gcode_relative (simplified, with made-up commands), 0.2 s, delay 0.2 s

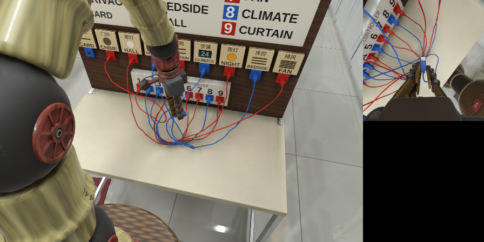R 554 -56 187, 6 -12 -99, -85 -53 1, 15. Camera -42 -175 820, 66 12 -74, 17 -99 -1

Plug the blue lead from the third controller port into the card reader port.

G91 G1 X5.9 Y45.9 Z6.8 A-0.2 B0.0 C5.0 S0.0
